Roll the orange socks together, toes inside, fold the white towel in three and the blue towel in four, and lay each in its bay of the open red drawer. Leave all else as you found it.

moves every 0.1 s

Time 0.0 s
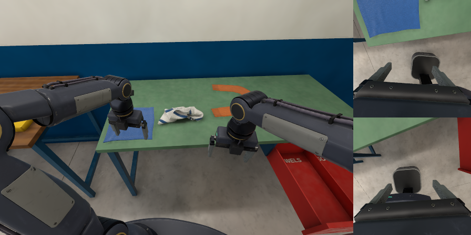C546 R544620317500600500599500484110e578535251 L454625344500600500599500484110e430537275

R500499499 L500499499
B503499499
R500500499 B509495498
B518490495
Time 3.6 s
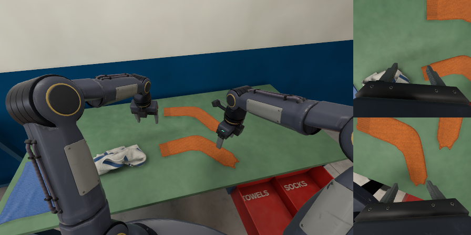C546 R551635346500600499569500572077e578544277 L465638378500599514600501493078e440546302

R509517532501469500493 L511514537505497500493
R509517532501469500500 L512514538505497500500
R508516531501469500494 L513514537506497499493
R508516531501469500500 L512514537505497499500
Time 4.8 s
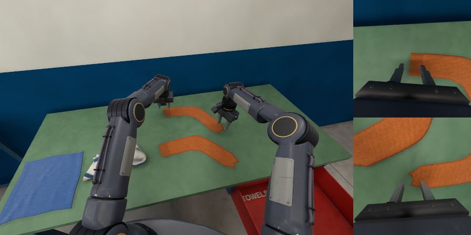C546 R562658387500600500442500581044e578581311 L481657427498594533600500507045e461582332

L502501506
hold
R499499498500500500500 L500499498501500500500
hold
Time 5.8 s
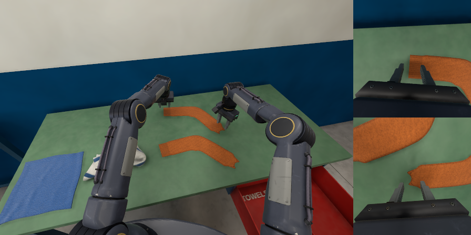C546 R562658388500600500440500580044e578582312 L481657427497594534600500507045e462584333

hold
R500499499 L500499498
hold
R499504499 L500504499
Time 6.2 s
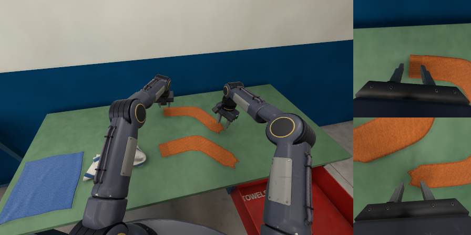C546 R562658388500600500440500580044e578582312 L481657427497594534600500507045e462584333

R499513499 L499512498
R500520500500500499500 L498519498
R500521500 L499521499
R499516500 L499516499
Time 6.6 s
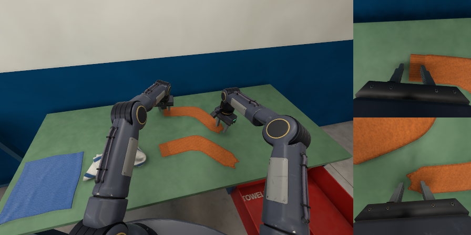C546 R562667388500600500440500580044e578586314 L480666427497594534600500507045e462587334

L499506499
hold
L500499498
hold
R500501499 L500500499
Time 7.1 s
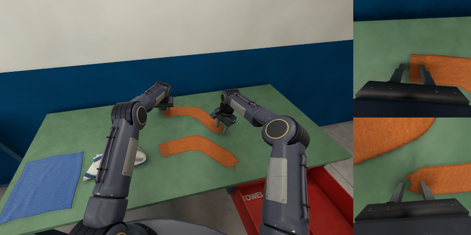C546 R562667388500600500440500580044e578587314 L480666427497594534600500507045e462588335

R500503499 L500502499
R500504499 L500504499
R500504499 L500504499
R500504499 L500504498
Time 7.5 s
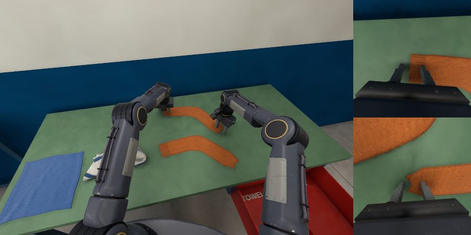C546 R562669389500600500440500580044e578587315 L480668428498594534600500507045e462589335

R500506498 L500506498
R500499499 L500499499
hold
hold
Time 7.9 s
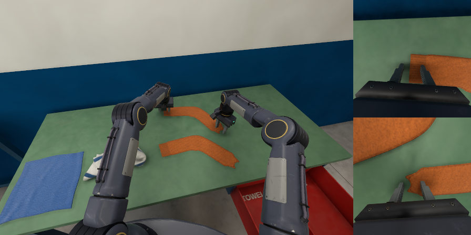C546 R562669389500600500440500580044e578587315 L480668428498594534600500507045e462589335

hold
hold
hold
R500500498500499500500 L499500498500499500500
R500500497 L499501498
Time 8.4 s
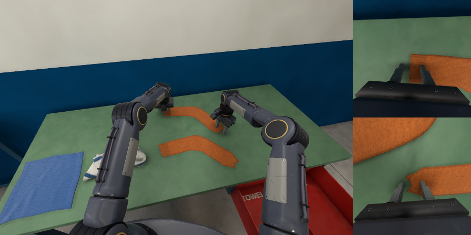C546 R562669389500600500439500579044e578587315 L480668427497594534600500508045e462588335

hold
R500500499500500500485 L500501499500500500485
R498500501 L502501499
R496500503500500500471 L505501499499500500470
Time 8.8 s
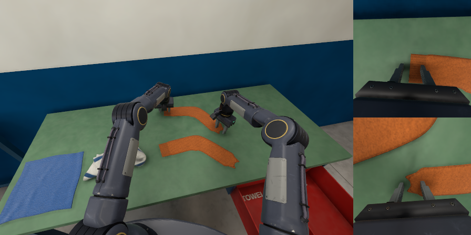C546 R562669389500600500439500579044e578587315 L480668428498594534600500508045e462589335

R495500505 L507501499
R496500505500500500467 L507501499500500501469
R496500505 L507501499
R496500504 L507501499
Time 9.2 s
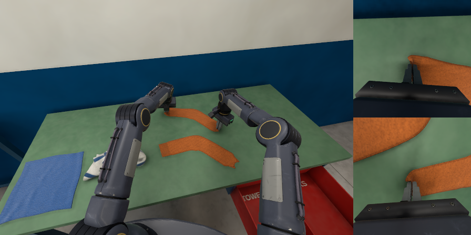C546 R560669392500600500439500579003e575590316 L484668428497594534600500508003e464590335

R497500502
hold
hold
R500498498 L500498497
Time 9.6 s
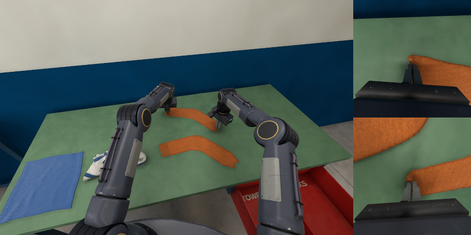C546 R559669392500600500439500579003e574591317 L485668428497594534600500508003e465590335

R501486493 L500487491499500500500
R502473487500499500500 L500474484498499499500
R503468482500498500500 L500468477497498499500
R503473477499497500500 L500472471496498499500
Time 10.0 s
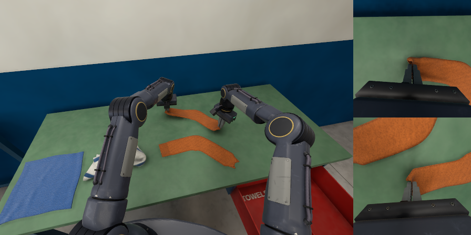C546 R560659386500600500438500578003e577582313 L485658420498595531599499510002e463580331

R504482471499497500500 L500482462495497499500
R505489464500496500500 L501490452494495499500
R506493460500495500500 L501494445493495499500
R507495458500495501500 L500495443492495499500
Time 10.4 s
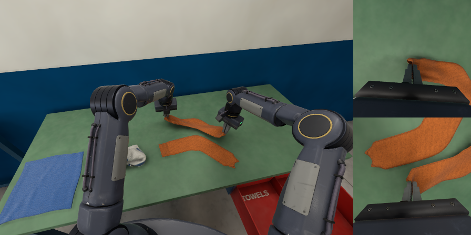C546 R563654371500600500433500574003e585569302 L485654400498597523599499516002e460564322

R507496458499495501500 L500497444492495499500
R507496458499495500500 L501497444492495499500
R506496458500495500500 L501497444492495499500
R506497458500495500500 L500498443492495499500
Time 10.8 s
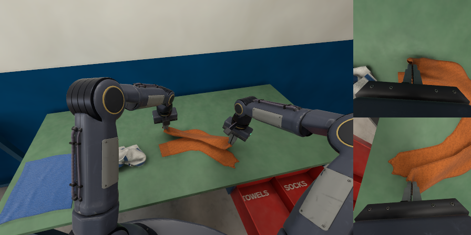C546 R566653353500600501427499569003e591559290 L485653376498599511597499524002e457552312

R506501461500495500500 L500501447493495499500
R505506466499495500500 L500506453493495498500
R504513476499497500500 L500513468494497499500
R502520484500498500500 L500520480496498499500
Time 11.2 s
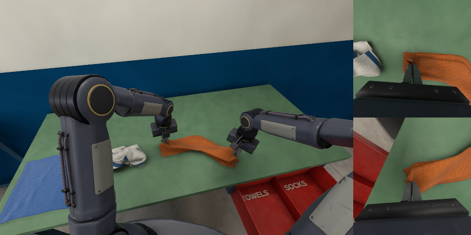C546 R568656342500600500424500565003e594554282 L486656360499600503596500529002e455547306

R501526490500498500500 L500527490497498499500
R500527494500498500533 L500528494498498500534
R500517497 L500517497499499500500
R500505498
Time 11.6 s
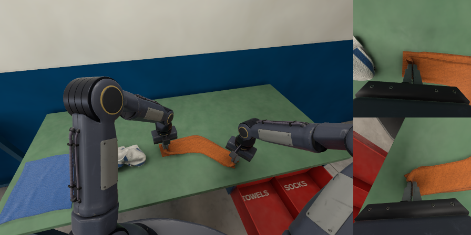C546 R568666338500600500422500563003e595557284 L486666357500600500595500531010e457551310

L499499499
hold
hold
R499498500500500500509 L500496499
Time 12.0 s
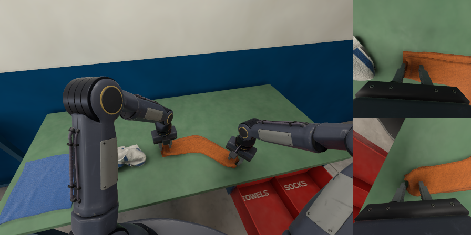C546 R568666339500600500422500563040e595557284 L486666357500600500595500531036e457551310

R497494502 L500481499
R495489503500500500503 L500464499
R493487504 L499455500
R493487504500500500504 L499454499
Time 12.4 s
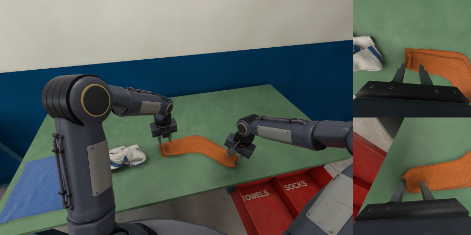C546 R566662340500600500422500563047e594556284 L486650357500600500595500531036e454546304

R494487505 L500455499
R494487504 L500457500
R496492502 L500474499
L499490499
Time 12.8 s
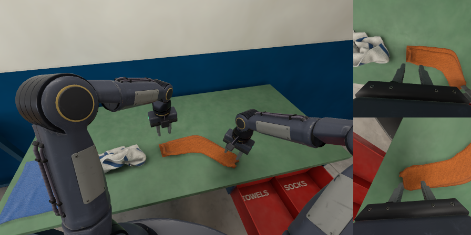C546 R564658342500600500422500563047e593555284 L486636357500600500595500531036e450541297

hold
hold
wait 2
L500501499
hold
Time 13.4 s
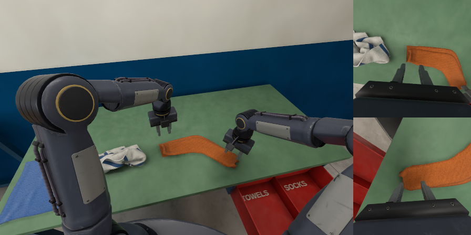C546 R564658342500600500422500563047e593555284 L486636357500600500595500531036e450542297

hold
hold
R498507501 L509488498496499490509
R497515502 L518476497492498479500
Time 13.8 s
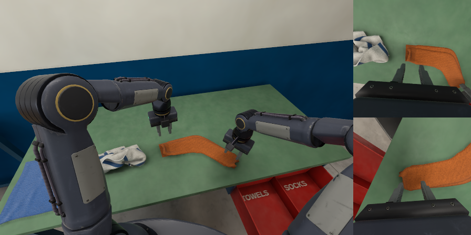C546 R564659342499600500422500563047e593556285 L487635357506600498595495532036e449542297

R496518503500501499500 L521471498491497475500
R496518503 L523469498491495474500
R498516501 L523468497490492473500
R499511500 L522468497490490474500
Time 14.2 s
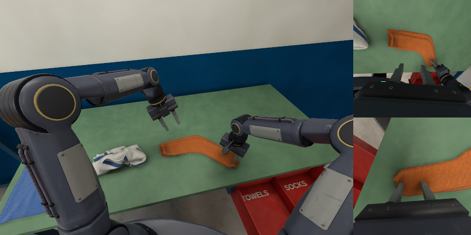C546 R563667344500600500423500564047e592560290 L497622356543589487584465542045e440543297

R500506499 L522469498490489475500
R500502498500500500490 L522467499489487474500
R500501498500500500490 L521468500489485475500
R499501498500500500490 L520467501489484476500
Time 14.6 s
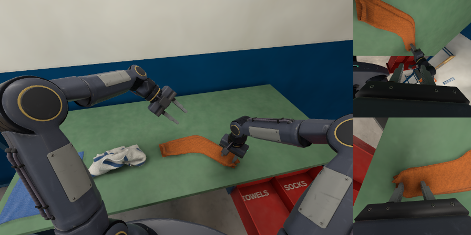C546 R563668344500600500423500564038e592560290 L507608356576564486557446563045e435543296

R499501498500500500490 L519467501489483477500
R500501498500500500490 L519469502488482477500
R500501497500500500490 L519478502488482478500
R499501497500500500490 L518488502489481479500
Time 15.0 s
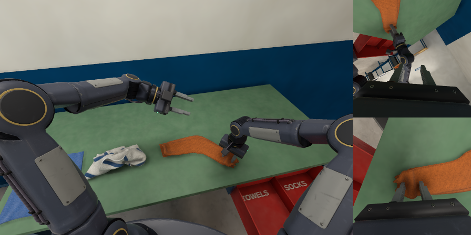C546 R562668344500600500423500564034e592560290 L515596357594534500519446582045e431543292

R499501498500500500490 L517494503488480479500
R500501498500500500490 L517494503488481480500
R500501498499500500490 L516495503488481481500
R500501498499500500490 L514496503486482482500
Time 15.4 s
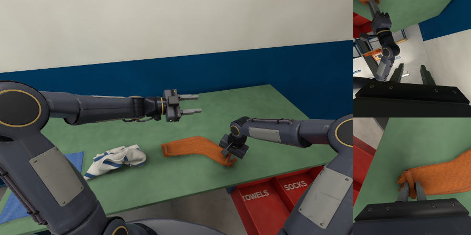C546 R562668343500600500423500564017e592560290 L522594359597507525480462590045e429544293

R500501499500500500492 L508498502475488484500
R501501499500500500492 L502498501463495484500
R501501499500500500495 L499498500458499484500e494503503
R500497499 L500499499457500484500
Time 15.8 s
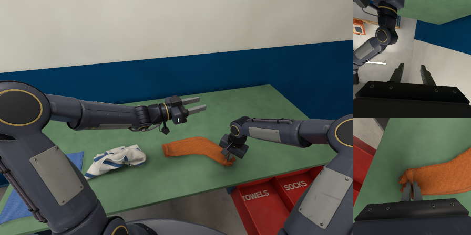C546 R562668343500600500423500563006e592560290 L524593360594500534466515593045e427545294

R498480501 L500499499456500484500
R496460504 L500499499456500485500
R494449505 L500499498457500485500
R494449505 L499499499458500484500
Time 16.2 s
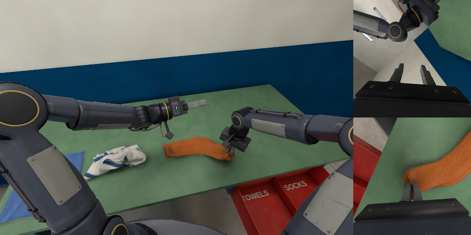C546 R561654345500600500423500564006e591555285 L524594360594500535477576561045e426546295

R493449506 L499499499457500484500
R493450507 L500499499457500485500
R491450508 L500500499456500484500
R490452509500501500500 L500500499456500484500
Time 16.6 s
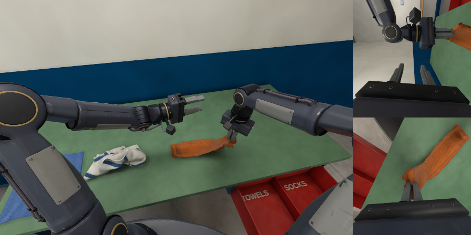C546 R558632348500600500423500564006e588550280 L524594360594500535499600502045e425547295

R488452512500506500500 L500499499455500484500
R487453513500511500500 L500498499456500484500
R485454515500515500500 L499499499456500484500
R485459514500517500500 L500501499460500486500e494506503
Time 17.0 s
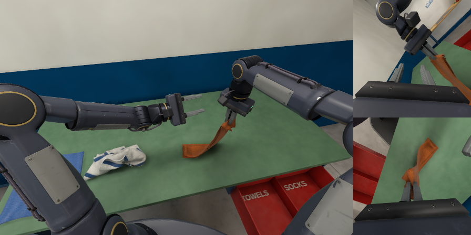C546 R552612354500600500433500574006e582548282 L524594360594500535522576440045e423547296

R489472510500512500500 L502503498472501491500e480518511
R494485506500506500500 L502502498484501495500e463534518
R496492503500504499500 L500499499491500497500e455547522
R496492502500504499500 L499497498493500497500e455558523
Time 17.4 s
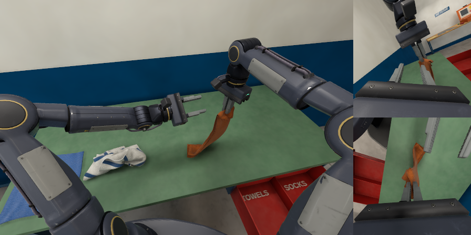C546 R548603358500600500443500582006e578549285 L525595360594501534528552419045e410560302

R496492502500504500500 L499496498493500496500e462565523
R497492503500504500500 L499496499493499496500e470566521
R497492503500503500500 L500497499493500497500e482559517
R497491502500504500500 L500498498493500497500e491542513
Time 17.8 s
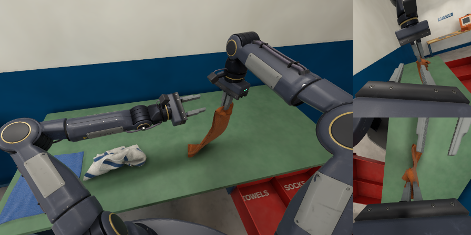C546 R547599359501600500448500585006e576549287 L524594360594500534531541414045e397587310

R497492502500504500500 L500499499492500497500
R497492502500504500500 L501499498492500497500
R494486506500506500500 L501499498487500495500
R488472512500512500500 L502499498473500490500
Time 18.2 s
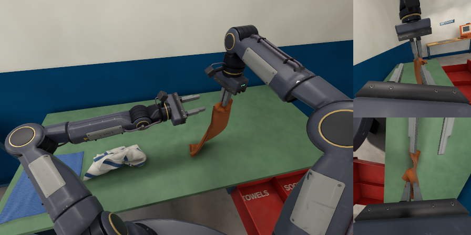C546 R545595361500600500454500589006e572550289 L524593360594500535534526409045e396592312

R486468515500514500500 L501500499461500486500
R491481508500508500500 L500499499458500485500
L500499498464501487500
L501499498480501493500
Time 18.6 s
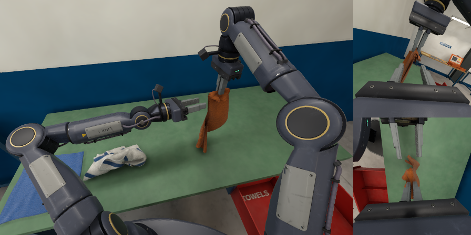C546 R541586366500600499466501594006e564553295 L524593360594500534532465412045e396593312

hold
hold
hold
hold
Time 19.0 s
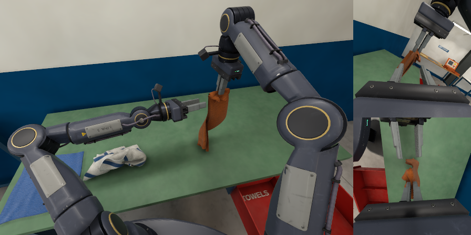C546 R541586366500600500465501594006e564553295 L524593360594500534531460414045e396594312

R501500498 L501499498
L502499498
hold
hold
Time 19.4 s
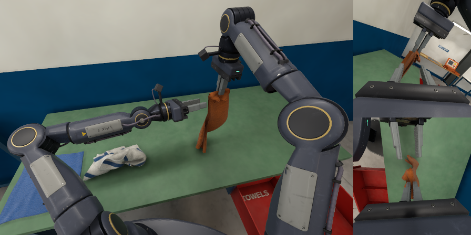C546 R541587365500600500465501594006e564553295 L525593360594500534531460414045e396593312

hold
hold
hold
hold
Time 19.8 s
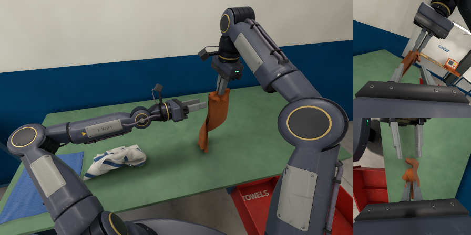C546 R541587365500600500465501594006e564553295 L525593360594500534531460414045e396593312

R490499494501501500500
R479499490 L500499499500499499500
R473499489
R475499490
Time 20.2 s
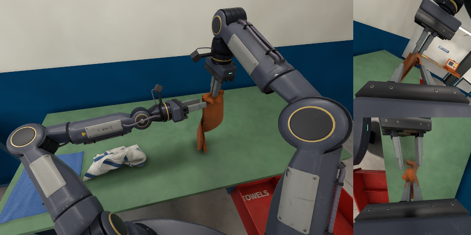C546 R533587363501600500466500594006e563551293 L525593360594499535532460414045e396593312

R475499490 L501499499
R476499490
R485499493
hold
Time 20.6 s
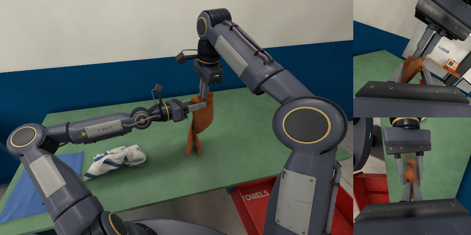C546 R524586359501600500466500594006e559550293 L525593360594499535532460414045e396592312

hold
L501499499500500500460
L501499499500500500460
L501499498501500500460
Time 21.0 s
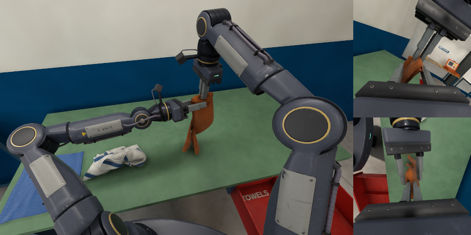C546 R524587359500600500466500594006e559550293 L525593360594499535532459414045e396592312

hold
L500500499500500500460
hold
hold
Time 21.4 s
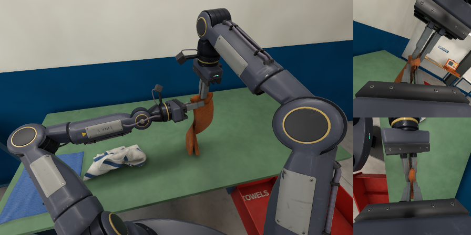C546 R524587360500600501466499594006e559550293 L525593359594499534531460414007e396593312

hold
R501499496499500500540
R501499496499500500540
R501498497500500500540
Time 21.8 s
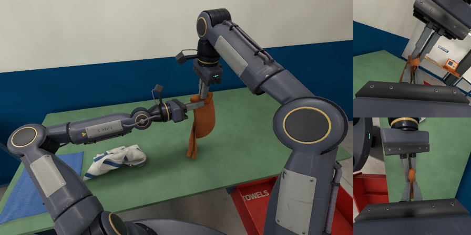C546 R524587360500600501466499594006e559550292 L525593359594499534531460414007e396593312

R501498497500500500540
R501499497499500500536
hold
R504500500500500500517
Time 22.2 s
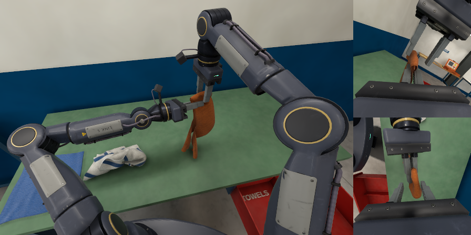C546 R524586359500600500466500594050e559550292 L525593360594499535532460414007e396593312

R517499504
R531499509500500500510
R538499512
R538499512500500500510
